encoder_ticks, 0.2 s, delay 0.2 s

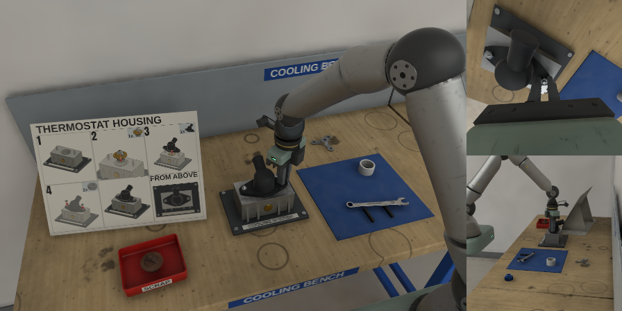R joints -24 31 -7 106 6 44 161, 514 163 950, -1 0 -100, 56 -83 0, 12. Torso joints 552. Camera -142 477 1657, 73 -19 -66, -26 -96 -1
1770,2402,1968,3251,2111,2545,3875,12,552

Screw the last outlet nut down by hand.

1770,2402,1968,3251,2111,2545,3876,27,552
